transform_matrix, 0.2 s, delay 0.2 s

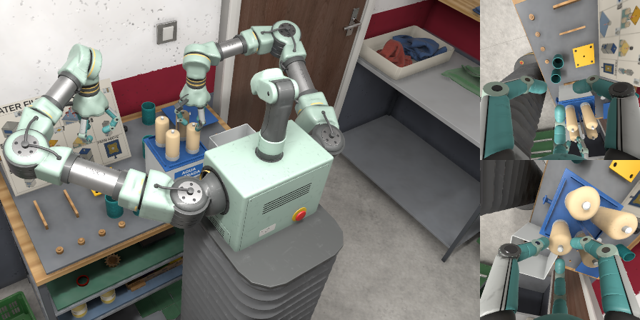R 434 -40 1094, 0 0 -100, 100 -9 0, 40, tips 0 -28 147, 24 14 147, -24 14 147. L 451 283 1158, 0 0 -100, 97 26 0, 43, tips 0 30 132, 26 -15 132, -26 -15 132. Base. Camera -574 601 2065, 56 -47 -68, -56 -82 11
right matrix: 0.089 0.996 -0.002 0.434 0.996 -0.089 -0.002 -0.040 -0.003 -0.002 -1.000 1.094; gripper: 0.040; thumb: 0.000 -0.028 0.147; index: 0.024 0.014 0.147; middle: -0.024 0.014 0.147
left matrix: -0.262 0.965 -0.003 0.451 0.965 0.262 -0.004 0.283 -0.003 -0.004 -1.000 1.158; gripper: 0.043; thumb: 0.000 0.030 0.132; index: 0.026 -0.015 0.132; middle: -0.026 -0.015 0.132
base: 0.000 0.000 0.000

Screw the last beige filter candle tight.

right matrix: -0.658 0.753 -0.001 0.435 0.753 0.658 -0.004 -0.039 -0.002 -0.004 -1.000 1.094; gripper: 0.035; thumb: 0.000 -0.024 0.147; index: 0.020 0.012 0.147; middle: -0.020 0.012 0.147
left index: 0.025 -0.015 0.132
